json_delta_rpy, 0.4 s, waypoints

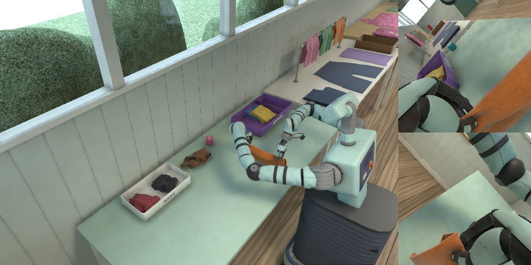R 378 70 129, 0 5 -100, 3 100 5, 4, tips 13 33 104, 17 49 105, 4 50 105. L 599 71 128, 0 -5 -100, -1 100 -5, 4, tips 14 -34 103, 18 -51 105, 4 -50 104. Base. Camera -123 1302 1267, 54 -60 -59, -76 -64 -5

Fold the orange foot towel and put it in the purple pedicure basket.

{"right": {"position": {"x": 0.3, "y": -26.9, "z": -17.2}, "grip": 0.00, "thumb": {"thumb_x": 1.1, "thumb_y": 15.1, "thumb_z": -6.5}, "index": {"index_x": -0.5, "index_y": -11.6, "index_z": -4.3}, "middle": {"middle_x": -0.4, "middle_y": -5.4, "middle_z": -2.2}}, "left": {"position": {"x": 0.5, "y": -26.8, "z": -16.7}, "grip": 0.00, "thumb": {"thumb_x": 0.7, "thumb_y": -12.5, "thumb_z": -5.2}, "index": {"index_x": -1.3, "index_y": 10.6, "index_z": -4.0}, "middle": {"middle_x": 0.1, "middle_y": 4.0, "middle_z": -1.8}}, "base": {"forward": -0.3, "left": 0.2, "turn_left": 0.0}}
